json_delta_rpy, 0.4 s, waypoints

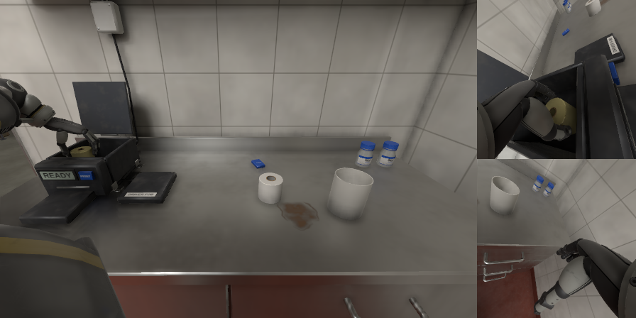R 603 -100 166, -7 0 -100, 100 0 -7, 81, tips 13 -10 103, 18 89 104, 3 90 105, -11 90 102, -24 88 86. L 353 774 92, 0 0 -100, -98 17 0, 45, tips 13 -12 104, 17 -69 105, 3 -69 105, -10 -64 102, -23 -65 92. Camera 303 65 343, 63 63 -45, 71 -71 0

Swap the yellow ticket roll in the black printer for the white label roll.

{"right": {"position": {"x": 0.1, "y": -0.3, "z": -0.1}}, "left": {"position": {"x": 18.4, "y": -28.0, "z": 77.1}, "rotation": {"roll": 0.0, "pitch": 0.0, "yaw": -1.4}, "grip": 0.37, "thumb": {"thumb_x": 0.7, "thumb_y": -17.1, "thumb_z": -3.1}, "index": {"index_x": -0.5, "index_y": 10.6, "index_z": -1.0}, "middle": {"middle_x": 0.0, "middle_y": 7.1, "middle_z": -1.2}, "ring": {"ring_x": 0.1, "ring_y": 0.2, "ring_z": -0.1}, "little": {"little_x": -0.1, "little_y": 0.2, "little_z": 0.0}}}
